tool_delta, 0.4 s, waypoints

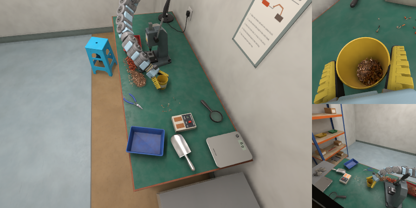R 81 795 662, 72 57 -39, -48 0 -88, 92. Base. Camera 844, 3 85 52, 100 -3 0

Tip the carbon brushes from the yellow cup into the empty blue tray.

R500500501500500500481
